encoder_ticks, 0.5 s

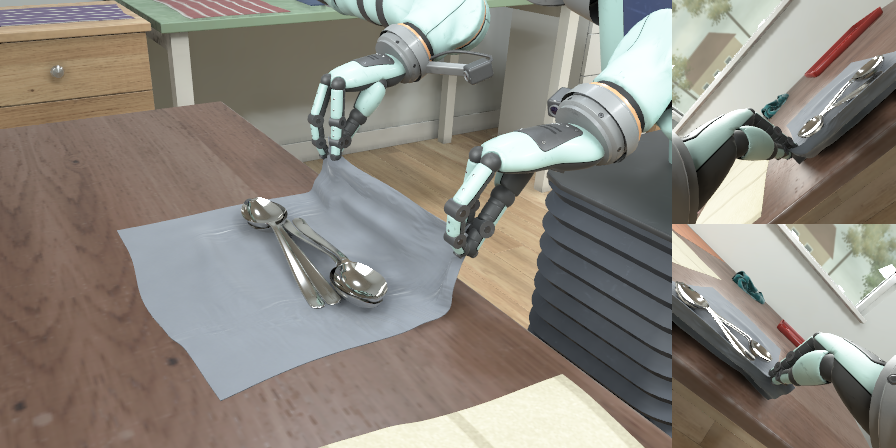R joints 83 64 -70 140 54 -109 132, 517 -123 57, 40 6 -92, 92 -1 40, 0, tips 12 36 105, 20 38 104, 3 41 107. L joints 61 46 -46 138 52 -124 117, 514 102 53, 40 -6 -92, -92 -1 -40, 0, tips 8 -42 104, 20 -41 105, 3 -54 104. Torso joints 121. Base. Camera 820 452 290, -42 -79 -44, -88 47 1
2991,2778,1247,3644,2665,808,3554,0,12,36,105,20,38,104,3,41,107,2738,2572,1524,3619,2641,637,3379,0,8,-42,104,20,-41,105,3,-54,104,121,0,0,2048

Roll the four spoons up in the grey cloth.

2773,2696,1227,3685,2271,690,3555,0,14,54,99,17,30,100,4,33,103,2680,2597,1323,3659,2218,701,3427,0,15,-55,99,16,-29,100,4,-52,104,120,0,0,2048
